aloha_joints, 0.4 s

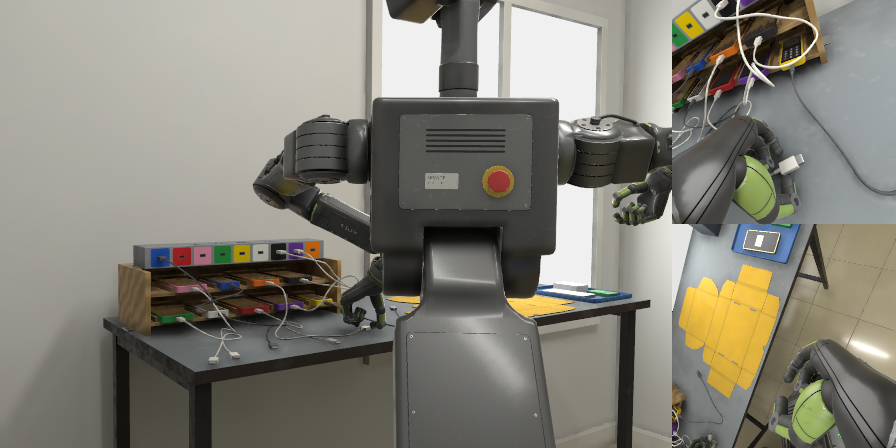R joints 118 79 -116 76 -51 77 -120, 471 -420 265, -3 91 -42, 55 -33 -77, 8, tips 17 30 107, 18 64 108, 6 44 74, -10 40 66, -21 39 59. L joints 82 25 -122 122 -134 100 -8, 374 148 3, 16 -8 -98, -49 -87 -1, 15, tips 17 -26 106, 17 -68 108, 6 -43 74, -10 -40 66, -21 -39 59. Torso joints 417. Base. Camera -1056 143 303, 100 5 -5, 5 -100 1
[1.434, 0.436, -2.137, 2.132, -2.337, 1.744, -0.143, 0.15, 0.017, -0.026, 0.106, 0.017, -0.068, 0.108, 0.006, -0.043, 0.074, -0.010, -0.040, 0.066, -0.021, -0.039, 0.059, 2.056, 1.371, -2.021, 1.329, -0.894, 1.336, -2.101, 0.09, 0.017, 0.030, 0.107, 0.018, 0.064, 0.108, 0.006, 0.044, 0.074, -0.010, 0.040, 0.066, -0.021, 0.039, 0.059, 0.417, 0.000, 0.000, 0.000]

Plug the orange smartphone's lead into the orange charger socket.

[1.412, 0.428, -2.152, 2.106, -2.360, 1.729, -0.140, 0.16, 0.017, -0.025, 0.106, 0.017, -0.068, 0.108, 0.006, -0.043, 0.074, -0.010, -0.040, 0.066, -0.021, -0.039, 0.059, 2.055, 1.369, -2.021, 1.327, -0.893, 1.336, -2.101, 0.09, 0.017, 0.030, 0.107, 0.018, 0.063, 0.108, 0.006, 0.044, 0.075, -0.010, 0.040, 0.066, -0.021, 0.039, 0.059, 0.417, 0.000, 0.000, 0.000]
